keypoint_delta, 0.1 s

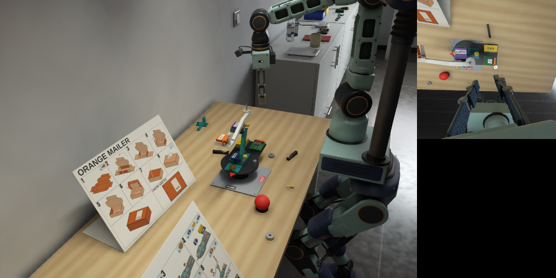R 178 554 1261, 6 100 1, 13 -1 99, 43. Base. Camera 865, -2 50 86, 100 4 0

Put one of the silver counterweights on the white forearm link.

R516549530521498498511499499
